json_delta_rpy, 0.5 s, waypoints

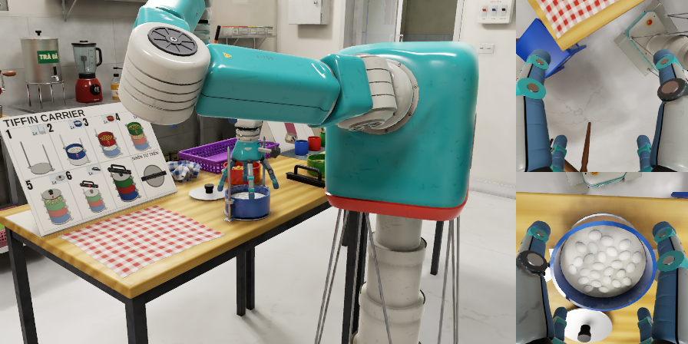R 395 -62 74, -1 0 -100, 85 52 -1, 126, tips 0 -73 123, 72 0 124, 0 73 123, -73 0 123. L 335 287 324, 0 -1 -100, 1 -100 1, 126, tips 0 73 123, 73 0 123, 0 -73 123, -73 0 123. Base. Camera -107 1008 469, 39 -88 -29, -91 -41 0

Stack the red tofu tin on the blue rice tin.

{"right": {"position": {"x": 0.4, "y": -0.9, "z": 175.1}, "thumb": {"thumb_x": 0.0, "thumb_y": -0.6, "thumb_z": 0.0}, "index": {"index_x": 0.1, "index_y": 0.0, "index_z": -0.1}, "middle": {"middle_x": 0.0, "middle_y": -0.9, "middle_z": 0.6}, "ring": {"ring_x": -0.5, "ring_y": 0.0, "ring_z": 0.0}}, "left": {"position": {"x": -0.2, "y": 0.0, "z": 0.0}}, "base": {"forward": 0.2, "left": 0.0, "turn_left": 0.0}}
